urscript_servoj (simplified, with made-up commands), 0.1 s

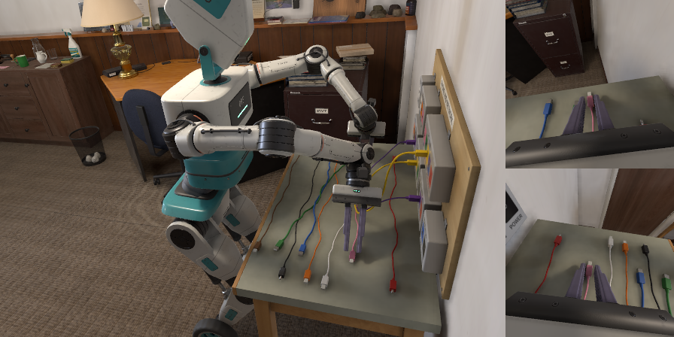R joints 103 17 -129 77 -92 94 -33, 527 -296 31, -1 -67 -75, -100 2 0, 22. L joints 102 18 -128 77 -95 94 -37, 539 307 32, 2 67 -74, 100 -3 0, 22. Torso joints 288. Base. Camera 562 -1076 769, -30 80 -52, 95 29 -11
right: servoj([1.7949, 0.2913, -2.2459, 1.3473, -1.6108, 1.6493, -0.5769])
right: rq_move(212)
left: servoj([1.7840, 0.3164, -2.2326, 1.3385, -1.6644, 1.6380, -0.6396])
left: rq_move(212)
set_torso([0.288])
set_base([0.000, 0.000, 0.0000])

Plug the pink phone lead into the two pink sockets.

right: servoj([1.7707, 0.2855, -2.2519, 1.3356, -1.6216, 1.6326, -0.5687])
left: servoj([1.7561, 0.3128, -2.2312, 1.3262, -1.6808, 1.6265, -0.6312])
